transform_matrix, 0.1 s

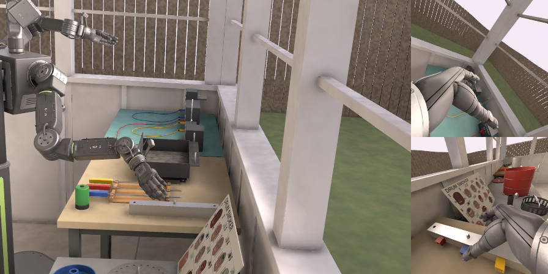R 91 -819 92, 49 -54 -68, -74 -67 0, 78, tips 13 -4 105, 18 85 105, 3 87 106, -10 86 102, -24 86 87. L 499 -91 513, 48 -83 -28, -85 -52 10, 81, tips 13 10 103, 18 -89 104, 3 -89 105, -11 -90 102, -24 -88 86. Base. Camera -1061 -1840 753, 77 57 -29, 61 -79 7
right matrix: 0.457 -0.741 0.492 0.091 -0.504 -0.671 -0.543 -0.819 0.733 0.000 -0.681 0.092; gripper: 0.078; thumb: 0.013 -0.004 0.105; index: 0.018 0.085 0.105; middle: 0.003 0.087 0.106; ring: -0.010 0.086 0.102; little: -0.024 0.086 0.087
left matrix: 0.226 -0.847 0.481 0.499 -0.186 -0.522 -0.832 -0.091 0.956 0.098 -0.275 0.513; gripper: 0.081; thumb: 0.013 0.010 0.103; index: 0.018 -0.089 0.104; middle: 0.003 -0.089 0.105; ring: -0.011 -0.090 0.102; little: -0.024 -0.088 0.086
base: 0.000 0.000 0.000

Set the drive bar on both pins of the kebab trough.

right matrix: 0.454 -0.747 0.486 0.088 -0.509 -0.665 -0.547 -0.819 0.732 0.001 -0.682 0.092; gripper: 0.075; thumb: 0.013 -0.004 0.104; index: 0.018 0.083 0.105; middle: 0.003 0.087 0.105; ring: -0.010 0.084 0.102; little: -0.024 0.085 0.087
left matrix: 0.224 -0.847 0.482 0.499 -0.187 -0.522 -0.832 -0.091 0.956 0.097 -0.276 0.513
